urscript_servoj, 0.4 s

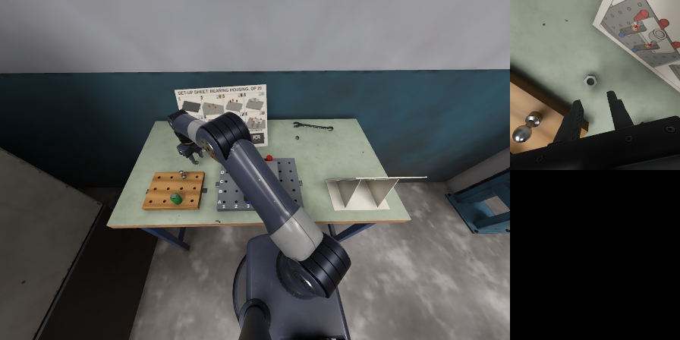R joints -42 66 43 0 72 -15, 530 419 50, 0 -1 -100, 84 -55 0, 37. Torso joints 530. Base. Head -1 55. Camera 13 154 694, 57 -1 -82, -2 -100 0
servoj([-0.7277, 1.1530, 0.7424, -0.0035, 1.2535, -0.2623])
rq_move(168)
set_torso([0.530])
set_base([0.000, 0.000, 0.0000])
set_head([-0.0228, 0.9665])

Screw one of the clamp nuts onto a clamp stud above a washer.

servoj([-0.7331, 1.2457, 0.6126, 0.0031, 1.2828, -0.3424])
